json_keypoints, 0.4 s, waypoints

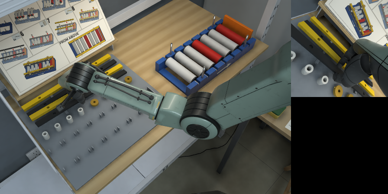R 447 550 42, 10 -14 -99, 81 59 0, 4, tips 19 40 148, 22 73 150, 8 53 83, -13 49 74. Base. Camera -195 378 855, 60 -7 -80, -12 -99 -1
{"arm": {"points": [435.4, 566.7, 160.7, 437.6, 543.2, 42.4, 457.1, 557.3, 42.4], "thumb": [19.4, 39.7, 148.3], "index": [21.8, 73.0, 150.2], "middle": [8.0, 52.8, 82.8], "ring": [-13.4, 48.5, 73.8]}, "base": [0.0, 0.0, 0.000]}

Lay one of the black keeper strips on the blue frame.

{"arm": {"points": [456.4, 526.0, 215.1, 461.2, 501.9, 97.2, 477.4, 513.7, 97.1], "thumb": [21.4, 56.0, 143.1], "index": [24.0, 57.0, 144.4], "middle": [8.0, 52.8, 77.4], "ring": [-13.4, 50.0, 69.3]}}
